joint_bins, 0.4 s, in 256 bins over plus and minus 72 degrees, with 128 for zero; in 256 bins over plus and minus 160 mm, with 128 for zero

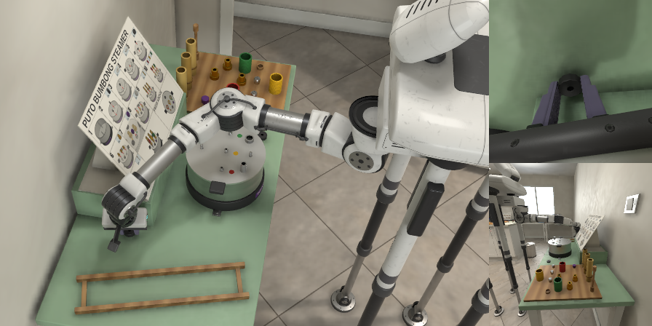R joints 16 88 -104 74 -99 88 -42, 822 156 26, 6 -27 -96, 98 20 0, 29. Torso joints 623. Base. Camera 422 1044 1481, 7 -63 -77, -98 -17 5

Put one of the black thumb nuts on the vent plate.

130 136 136 132 133 138 127 0 127 128 128 128
